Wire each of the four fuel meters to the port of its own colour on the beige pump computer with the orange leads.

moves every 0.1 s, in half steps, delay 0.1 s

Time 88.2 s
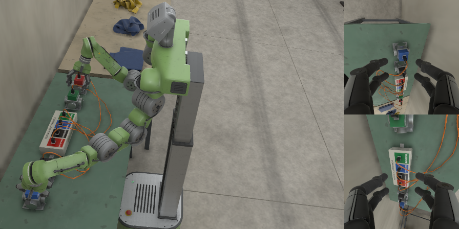C543 R403811618471591471596529496060t518462647i518538647m482538646r482462647e482801629 L396811445474590533404471503060t518538647i518462647m482462646r482538647e462777479

done
